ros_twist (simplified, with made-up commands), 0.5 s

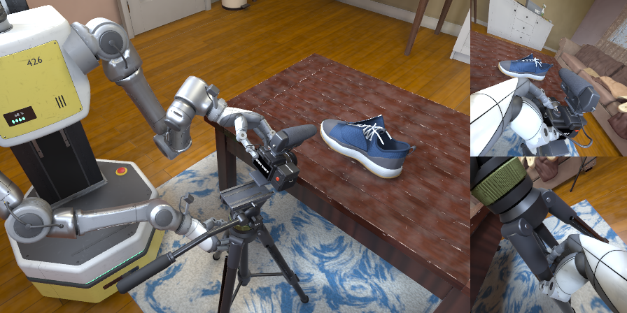R 502 327 377, -11 86 -50, 93 -10 -37, 22, tips 16 32 134, 25 70 136, 7 70 135, -12 63 131. L 553 413 703, 86 -14 -50, -7 -98 17, 33, tips 14 -24 134, 25 -74 136, 4 -74 135, -11 -73 131. Camera 1073 -52 1331, -59 43 -68, 60 80 -2

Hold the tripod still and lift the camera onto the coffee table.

right_twist: {linear: {x: 0.000, y: -0.001, z: 0.000}, angular: {x: 0.00, y: 0.00, z: 0.00}}
right_gripper: {position: 0.008}
right_thumb: {thumb_x: 0.002, thumb_y: 0.020, thumb_z: -0.010}
right_index: {index_x: -0.002, index_y: -0.010, index_z: -0.004}
right_middle: {middle_x: -0.001, middle_y: -0.004, middle_z: -0.003}
right_ring: {ring_x: 0.000, ring_y: 0.000, ring_z: 0.000}
left_twist: {linear: {x: -0.053, y: 0.055, z: -0.018}, angular: {x: 0.06, y: -0.03, z: 0.01}}
left_gripper: {position: 0.018}
left_thumb: {thumb_x: 0.000, thumb_y: 0.000, thumb_z: 0.000}
left_index: {index_x: 0.000, index_y: 0.000, index_z: 0.000}
left_middle: {middle_x: 0.000, middle_y: 0.000, middle_z: 0.000}
left_ring: {ring_x: 0.000, ring_y: 0.000, ring_z: 0.000}
